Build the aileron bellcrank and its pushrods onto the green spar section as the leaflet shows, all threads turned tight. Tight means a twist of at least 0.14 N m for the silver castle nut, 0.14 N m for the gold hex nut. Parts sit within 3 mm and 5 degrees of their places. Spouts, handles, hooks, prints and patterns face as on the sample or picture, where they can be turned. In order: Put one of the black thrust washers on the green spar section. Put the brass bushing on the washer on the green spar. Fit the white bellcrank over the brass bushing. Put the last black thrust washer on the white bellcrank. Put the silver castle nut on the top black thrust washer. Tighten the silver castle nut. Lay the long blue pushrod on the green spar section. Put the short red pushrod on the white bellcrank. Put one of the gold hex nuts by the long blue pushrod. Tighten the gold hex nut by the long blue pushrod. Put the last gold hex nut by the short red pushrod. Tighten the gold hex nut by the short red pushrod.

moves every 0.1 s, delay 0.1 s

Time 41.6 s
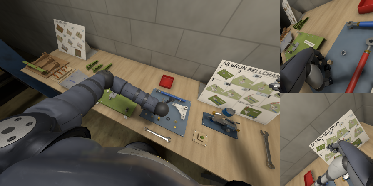C556 R622563304450543575587529540096t515488623i521606624m504606625r487607622l472604602e624590197 L515654322500600500556500417009t518471607i518437608m506456569r490460562l479461556e457584327 E517556

L500496500
L499492500m500500497r500499498l500499498
L497487501500501500500
L495484503
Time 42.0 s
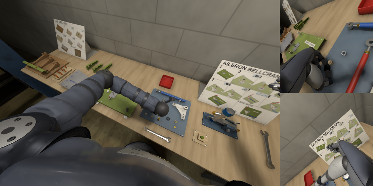C556 R622563304450543575587529540096t515488623i521606624m504606625r487607622l472604602e624590197 L514651322500600500556500417009t517470607i518437608m506456566r490460559l478460553e456583328 E517556

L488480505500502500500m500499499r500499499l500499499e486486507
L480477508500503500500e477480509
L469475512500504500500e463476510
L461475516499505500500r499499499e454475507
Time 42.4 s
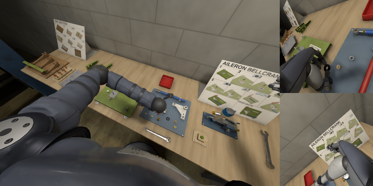C556 R622563304450543575587529540096t515488623i521606624m504606625r487607622l472604602e624590197 L508643325500600500552500415009t517470607i518437608m506456564r490459558l478459552e446576331 E517556

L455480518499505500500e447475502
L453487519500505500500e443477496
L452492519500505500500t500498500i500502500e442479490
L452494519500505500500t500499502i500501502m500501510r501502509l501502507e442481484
